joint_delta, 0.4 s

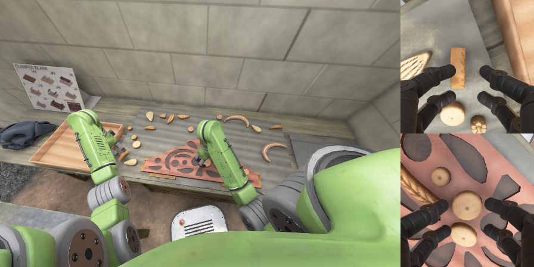R joints -18 -47 81 80 117 152 25, 361 -106 84, 0 0 -100, -34 94 0, 42, tips 18 -29 146, 18 29 147, -18 29 147, -18 -29 147. L joints 20 3 54 54 123 145 -32, 521 355 71, 0 0 -100, 71 70 0, 27, tips 18 22 147, 18 -22 147, -18 -22 147, -18 22 147. Torso joints 710. Base. Camera 102 -14 725, 55 -12 -83, -21 -98 0

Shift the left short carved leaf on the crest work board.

R500500500500500500500499t500500500i500500499m500500499r500500499 L498507465513525467526501t500500500i500500500m500500500r500500500 B500500500
